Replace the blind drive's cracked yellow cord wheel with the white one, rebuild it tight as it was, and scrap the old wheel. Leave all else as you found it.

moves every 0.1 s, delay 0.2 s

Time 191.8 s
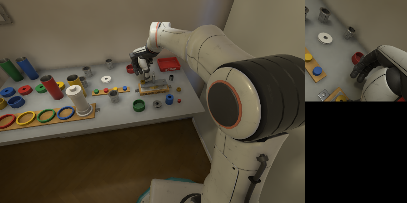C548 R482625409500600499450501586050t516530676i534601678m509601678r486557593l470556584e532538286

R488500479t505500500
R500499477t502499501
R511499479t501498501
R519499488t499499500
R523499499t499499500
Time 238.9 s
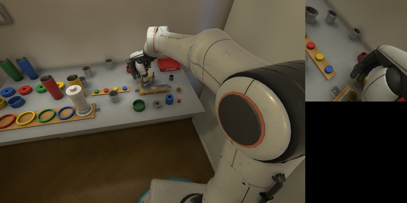C548 R480625401500600500450500586058t519521677i534601679m509601678r486557594l470555585e533536279

R506499524t499514499
R518499516t495511499
R525499507t492506499
R522499493t496500500
R516499486t498496500
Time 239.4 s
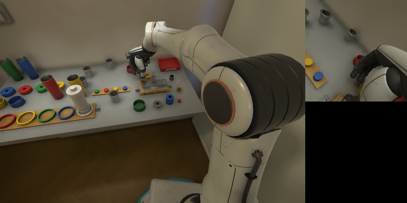C548 R483625410500600500450500586043t523537676i534601679m509601678r486557594l470555585e532538286

R509498489
Rt500497500
hold
hold
R497499490
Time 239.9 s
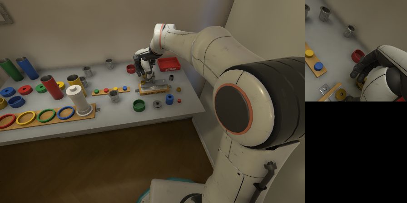C548 R488625406500600500450500586047t521533676i534601679m509601678r486557594l470555585e534536282

R493499481
R485499481
R479499490
R477499503t506503500
R482498515t506507500
